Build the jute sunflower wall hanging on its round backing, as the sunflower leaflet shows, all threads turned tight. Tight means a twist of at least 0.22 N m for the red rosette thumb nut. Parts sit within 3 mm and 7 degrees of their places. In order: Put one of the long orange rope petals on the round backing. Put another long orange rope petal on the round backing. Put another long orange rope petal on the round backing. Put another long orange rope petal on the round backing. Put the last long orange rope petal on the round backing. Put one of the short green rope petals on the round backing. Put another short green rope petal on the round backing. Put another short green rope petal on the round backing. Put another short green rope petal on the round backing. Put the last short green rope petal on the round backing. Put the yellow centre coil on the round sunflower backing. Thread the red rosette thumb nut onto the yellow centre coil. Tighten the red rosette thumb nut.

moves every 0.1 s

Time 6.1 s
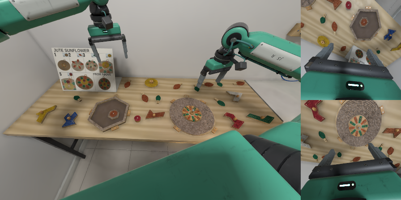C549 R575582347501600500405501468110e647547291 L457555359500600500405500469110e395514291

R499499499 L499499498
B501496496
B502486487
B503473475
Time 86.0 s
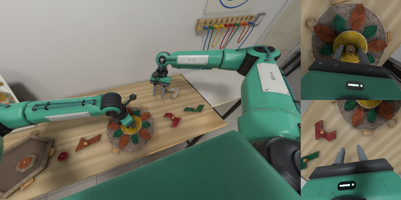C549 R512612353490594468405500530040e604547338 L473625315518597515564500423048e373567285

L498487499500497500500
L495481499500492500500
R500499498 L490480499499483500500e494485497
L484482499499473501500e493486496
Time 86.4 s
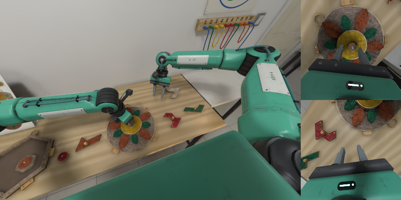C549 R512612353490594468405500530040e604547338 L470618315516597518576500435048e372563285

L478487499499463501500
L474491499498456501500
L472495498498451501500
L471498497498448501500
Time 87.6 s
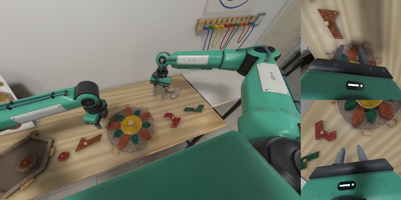C549 R512612353490594468405500530040e604547338 L437615310486599502512500599048e360564272

L474499487500445498500
L474499486500445498500
L475499485501445498500e483503470
L476500485501445498500e482500467
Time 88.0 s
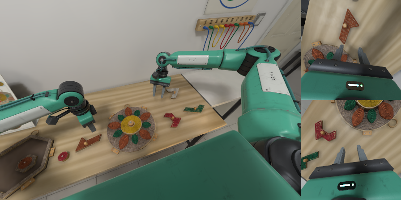C549 R512612353490594468405500530040e605547338 L425615304493599493429500571048e352567260

L476500484502445499500
L477499482502445499500
L478499481502445500500
L478499480502445500500
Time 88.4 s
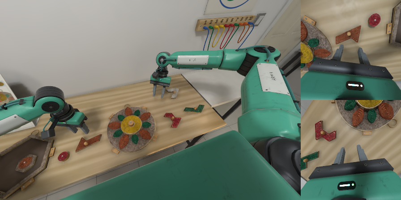C549 R512612353490594468405500530040e605547338 L415615297500600493400500498048e345567244

L479499479502445501500e488495460
L480500477502445501500e490494459
L480499477502445501500e492495458
L480499476501445501500e493494457
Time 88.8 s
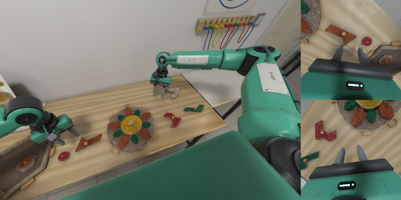C549 R512612353490594468405500530040e605547338 L407615288503600498432500427048e340565226

L482500476501448502500
L485501477501452502500
L487504480500458502500
L489507483500465502500
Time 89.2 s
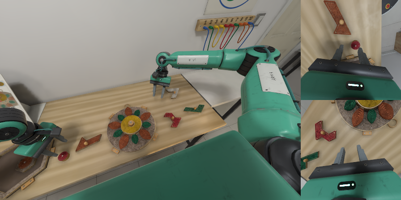C549 R512612354490594468405500530040e605547338 L400616280501600500492500400048e339563211

L492510487500474501500
L495512490500482501500
L497511493500489501500
L499509496500494500500
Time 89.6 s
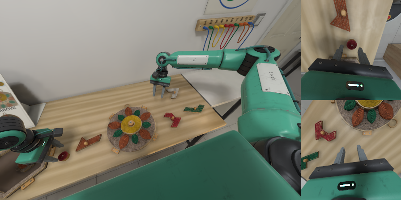C549 R512612354490594468405500530040e605547338 L398621276500600500515500401048e339563205

L500506498500497500500
L501503499
L501501499
hold
hold
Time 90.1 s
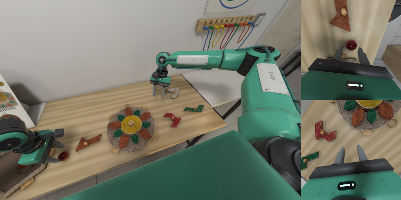C549 R512612354490594468405500530040e605547338 L398623276500600500517500401048e339563204

hold
L501504498500500500510
L501509498
L501514498
L501516499
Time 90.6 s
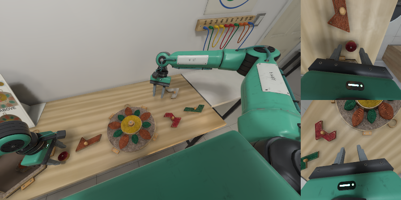C549 R512612354490594468405500530040e605547338 L398626276500600500517500401058e339564204

L500514499
L500511499
L500507499
L501503499
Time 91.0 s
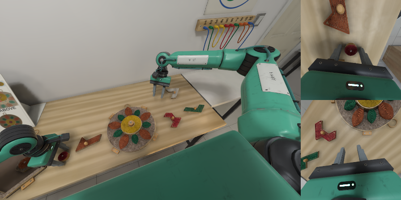C549 R512612354490594468405500530040e605547338 L398632276500600500517500401058e339565204

hold
hold
hold
L500499499500500500473
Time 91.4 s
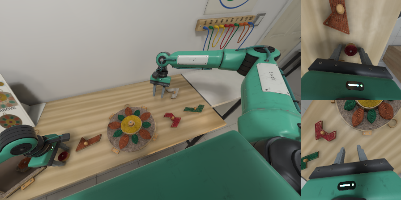C549 R512612354490594468405500530040e605547338 L398632276500600500517500401058e339565204

hold
hold
hold
L501498500
L501492500500500500492
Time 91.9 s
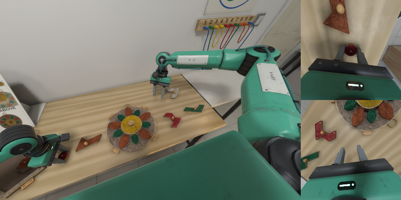C549 R512612354490594468405500530040e605547338 L398632276500600500517500401038e339565204

L501483500
L502474503500502500500
L505469507500505500500e499493513
L508470515500508500500
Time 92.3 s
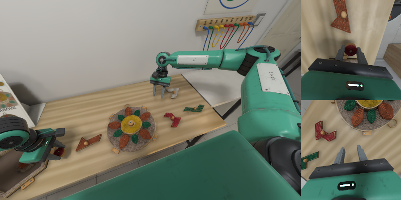C549 R512612354490594468405500530040e605547338 L399621278500600500513500401038e339563206

L512474521500510500500
L516482528500513500500
L520490531500515500500
L524496533500515500500
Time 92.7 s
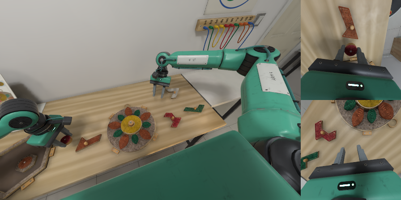C549 R512612354490594468405500530040e605547338 L405615288500600500496500400038e340564222

L527499534501514500500
L530499533501513500500
L533499532501511500500e517503554
L537499530500509500500
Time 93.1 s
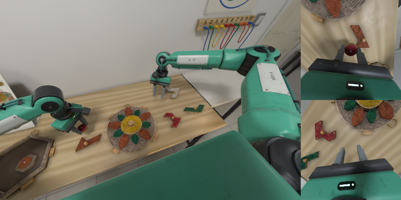C549 R512612353490594468405500530040e605547338 L417614302500600500477500403038e345567244

L539499527500508500500
L542499523501507500500
L544499520501505500500
L547499517501503500500
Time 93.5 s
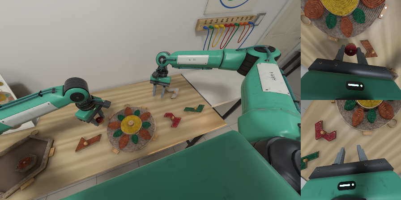C549 R512612353490594468405500530040e605547338 L437614313500600500467500406038e356569265

L549499514500502500500
L547500510500502500500
L543500506e529501532
L536500502
